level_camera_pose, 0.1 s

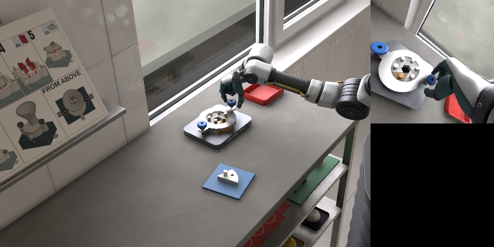R 95 900 1392, 0 100 0, -74 0 67, 28, tips 15 18 124, 14 77 125, 6 43 75, -10 40 66, -22 39 59. Base. Camera 972, -4 57 82, 100 8 0
R524725598500600500426500567028t500500500i500500500m500500500r500500500l500500500 B500500500

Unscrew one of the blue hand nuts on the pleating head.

R523725599500600500426500567027i501500500
